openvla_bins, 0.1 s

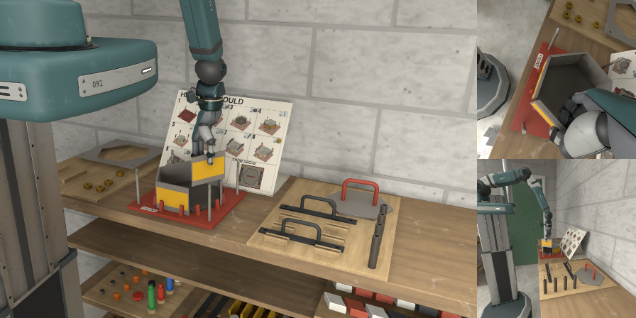R -64 6 1078, 38 92 -14, -54 34 77, 0, tips 19 59 115, 23 71 99, 5 74 105. Base. Camera 553, 3 -94 -35

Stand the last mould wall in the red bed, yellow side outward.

127 136 131 128 128 128 0 128 128 128 128 128 128 128 128 128 128 128 128
